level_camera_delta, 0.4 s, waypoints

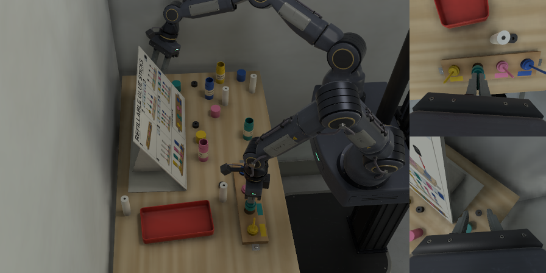R -157 1316 1429, -29 91 -30, -72 0 69, 42. L 159 1343 881, 0 100 0, 11 0 99, 5. Base. Camera 1430, 1 77 64, 100 -1 0

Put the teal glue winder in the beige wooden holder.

R500500500 L500504500500500500495 B500500500
